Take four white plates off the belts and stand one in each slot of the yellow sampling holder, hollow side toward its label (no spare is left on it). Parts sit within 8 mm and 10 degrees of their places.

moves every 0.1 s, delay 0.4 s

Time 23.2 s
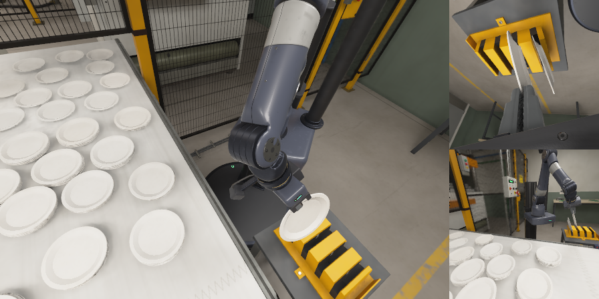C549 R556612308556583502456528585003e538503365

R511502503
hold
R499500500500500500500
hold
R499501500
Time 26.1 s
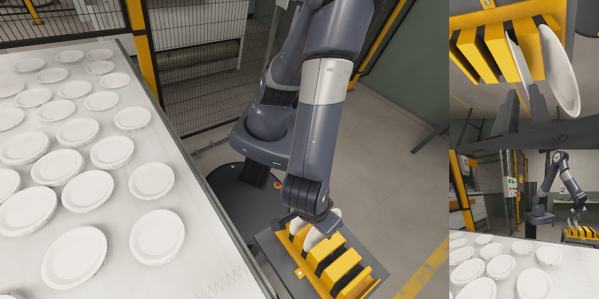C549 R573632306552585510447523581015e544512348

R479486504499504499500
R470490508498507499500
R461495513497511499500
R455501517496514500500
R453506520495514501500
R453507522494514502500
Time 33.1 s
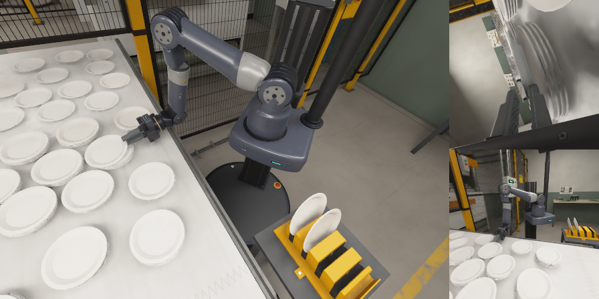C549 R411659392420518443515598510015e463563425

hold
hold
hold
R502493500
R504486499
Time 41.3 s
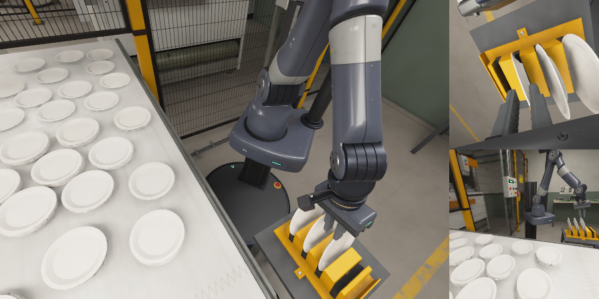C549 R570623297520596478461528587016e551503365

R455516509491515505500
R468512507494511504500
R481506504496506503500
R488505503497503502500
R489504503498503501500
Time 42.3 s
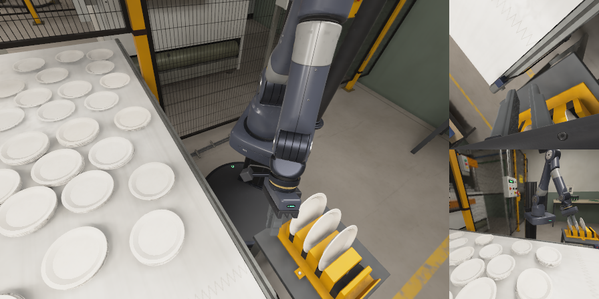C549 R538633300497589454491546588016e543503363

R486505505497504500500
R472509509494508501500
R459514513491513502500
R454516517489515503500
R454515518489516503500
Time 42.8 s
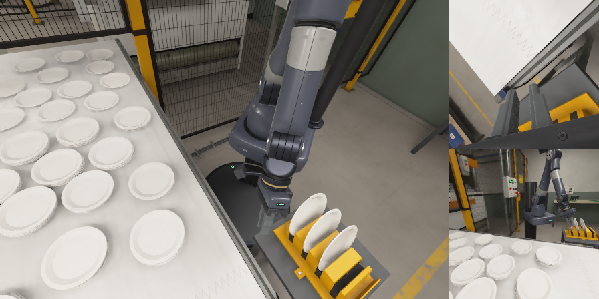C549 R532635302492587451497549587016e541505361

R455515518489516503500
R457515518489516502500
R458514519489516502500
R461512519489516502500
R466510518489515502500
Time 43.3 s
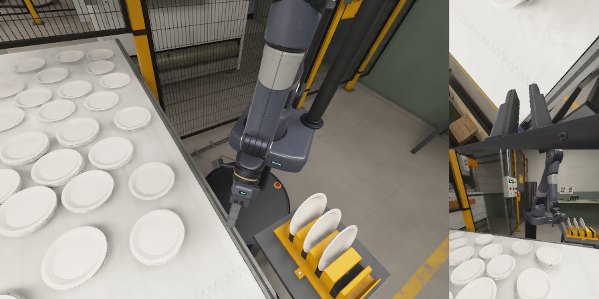C549 R509643308475575439517565574016e525514349

R471508516491512502500
R478507511493509501500
R485506507495506501500
R493503504497503501500
R498501501
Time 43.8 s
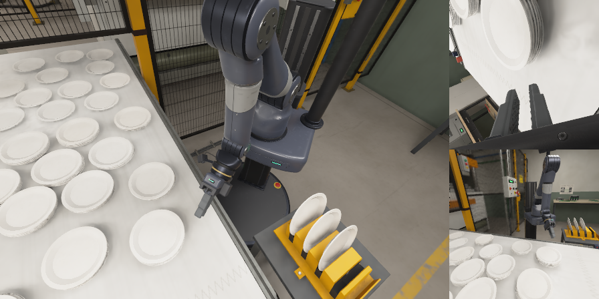C549 R488650317456562435533578553016e503530342

hold
R500499500
R498501502501501500500
R491511505503505498500
R485519507504509496500
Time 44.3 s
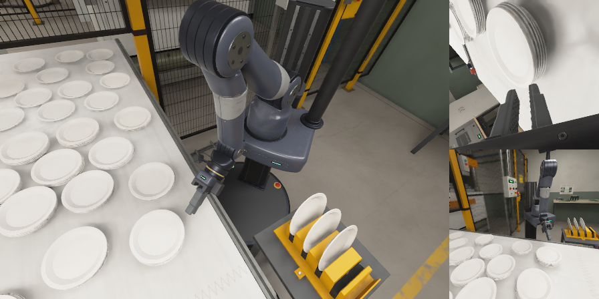C549 R484652319452559435535581547016e498535341

R484520506504510496500
R485517503504508497500
R488511500503504498500
R492506498502502498500
R495502497
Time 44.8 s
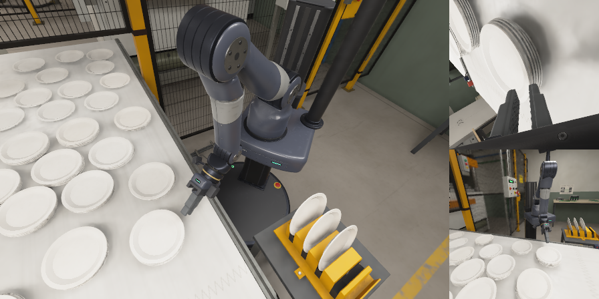C549 R479659320448564443544577547016e497538340

R496499496500500500500
R496497496499500502500
R496495496496500504500
R496494497492500508500
R496494497489500512500
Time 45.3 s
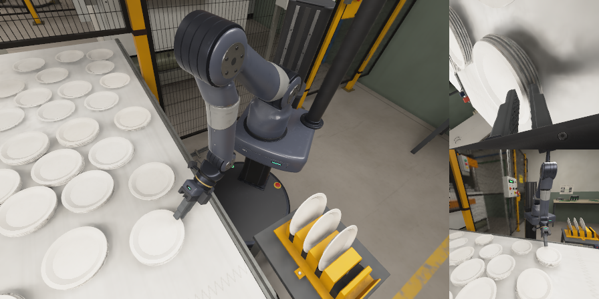C549 R474662319448567447547574547016e496538340

R496494497487500514500
R496495497487500515500
R496495497487500515500
R496496496487500514500
R496497497489500511500
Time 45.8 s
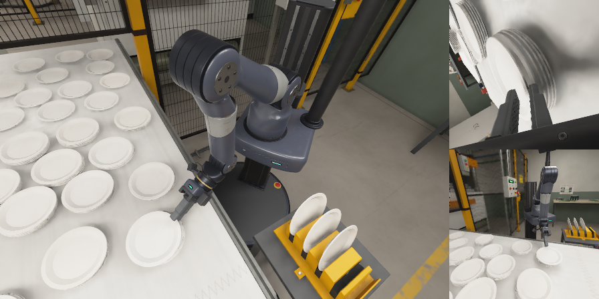C549 R472659317438549438534587534016e493549335

R496498497492500508500
R498499499496500505500
R500499500498500502500
hold
R500500501500500500484
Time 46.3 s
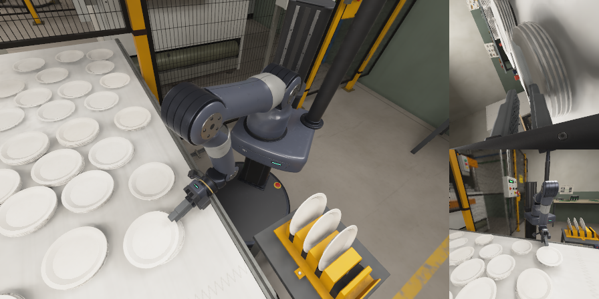C549 R470658314431521431515598515016e489567330

R500500501
hold
hold
hold
hold
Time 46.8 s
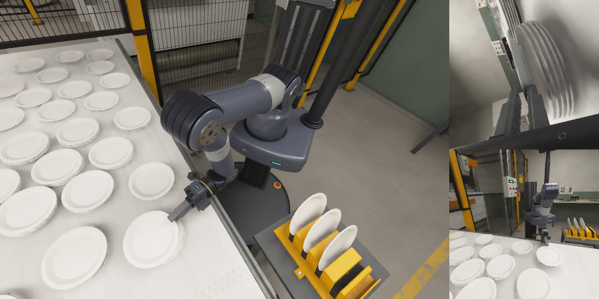C549 R470658315431519430513598513005e488569330

R501493501
R503485501
R508480497502498499500
R514478490505495499500
R524478483508491498500
R532478478510488496500
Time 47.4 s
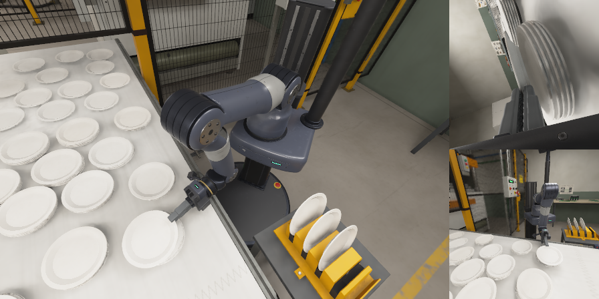C549 R470656315431519430513598513003e489565330

R536479478511487495500
R538481479512486496500
R539482481512485496500
R540483482511486495500
R541484482511486496500
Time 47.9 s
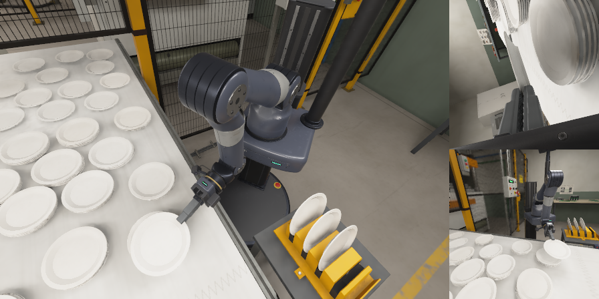C549 R482644307442531424514595528003e504542331

R543485482511486496500
R543486483511486496500
R544486483512486496500
R545486485512486497500
R547484485512486497500
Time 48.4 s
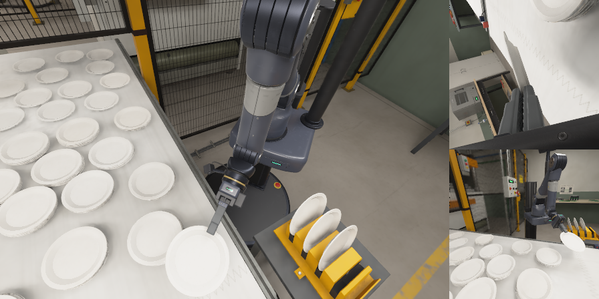C549 R505635297466551421509585551003e526518343

R547484487512486497500
R548483489512486497500
R549483492512487498500
R550482493512487498500
R550483495512488498500
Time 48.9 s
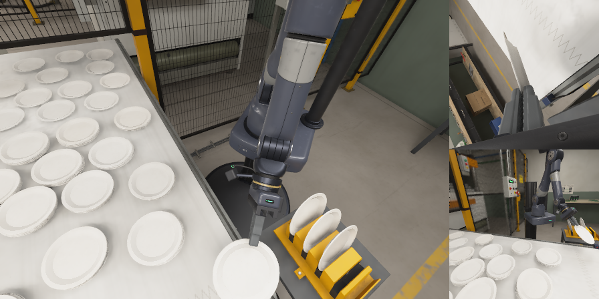C549 R531627289488569429497571570003e542505360

R551483496513488499500
R549485498514488500500
R545488499514488500500
R544490501514488501500
R541493503514489501500
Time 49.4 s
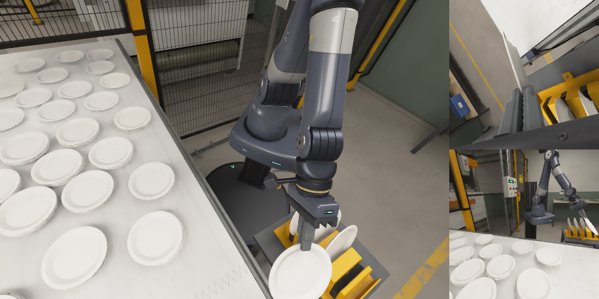C549 R558617287505584446480554582003e550501371

R536496504512490502500
R531498504511490502500
R523501504508492502500
R516502504505495502500
R508502503503497501500
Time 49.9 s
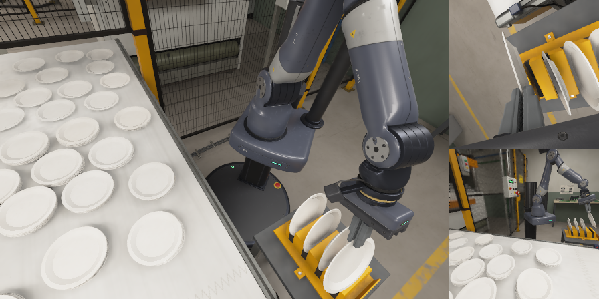C549 R582611289511595471460531586003e556502368

hold
hold
hold
R501508498503501501500
R503517496506501502500
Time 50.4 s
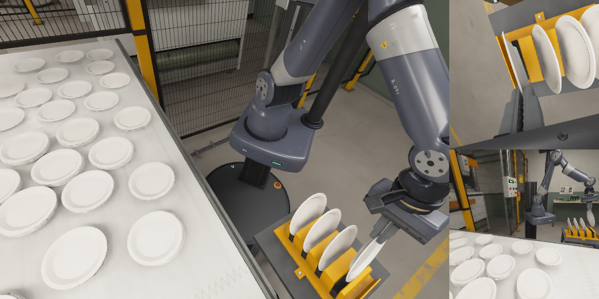C549 R592612291510598484449519584003e560504365

R504523494504501502500
R503523494
R502522495
R502519495
R501516496
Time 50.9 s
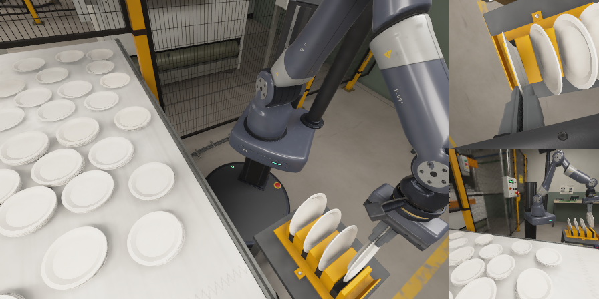C549 R593617290507599489450513585003e563508358

R501512498
R500507499
R500504500500500500512
hold
hold
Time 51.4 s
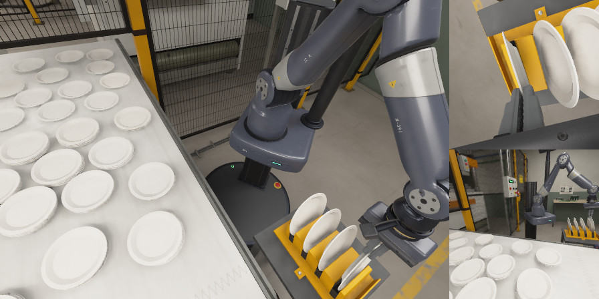C549 R595628287507599489450513585003e566512351

hold
hold
hold
hold
R499491502
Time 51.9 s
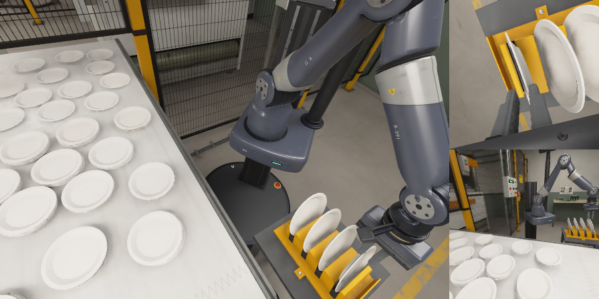C549 R595630286507599489450513585015e567513350

R499480503
R501469506
R504462508500500500540
R507464509500500500540
R509472509500500500540
R511475509500500500540
R511475509500500500536
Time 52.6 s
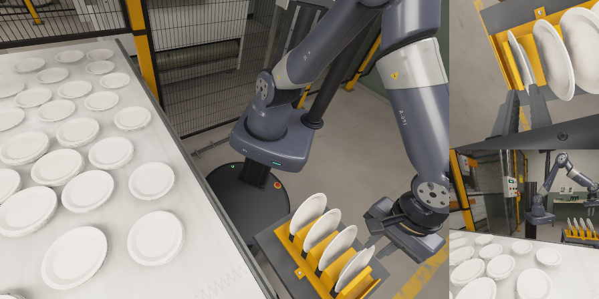C549 R596618288507599488450513585016e564508358

R514474510
R515476511
R510485508
hold
hold
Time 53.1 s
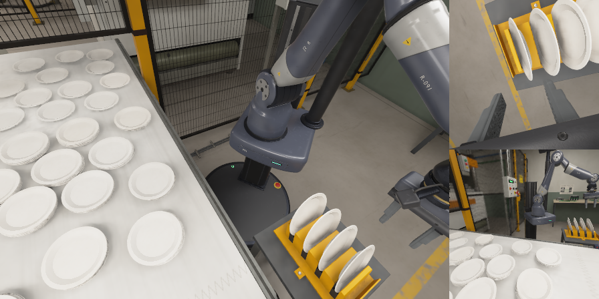C549 R602603293507599488450513585061e563504367

hold
R499499501
hold
hold
hold
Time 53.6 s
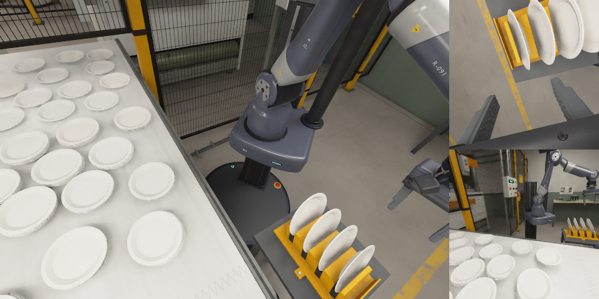C549 R605599295507599488450513585070e563503369

hold
hold
hold
hold
hold
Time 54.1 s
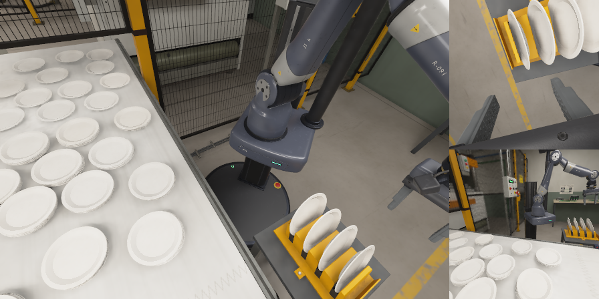C549 R605599296507599489450513585070e563503369

hold
hold
hold
hold
hold
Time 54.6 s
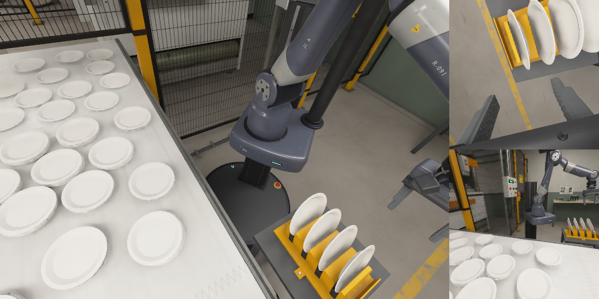C549 R605599296507599489450513585070e563503369

done
